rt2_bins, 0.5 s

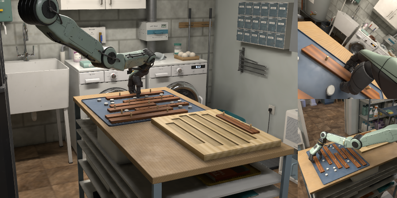R 596 522 23, 0 0 -100, -13 99 0, 46, tips 19 23 149, 31 89 150, 8 89 150, -13 48 79. Base. Camera 27 -1492 568, 30 92 -27, 95 -31 0

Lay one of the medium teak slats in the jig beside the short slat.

0 128 128 128 128 128 128 206 128 127 127 128 124 128 128 127 127 128 128 128 128 128 128
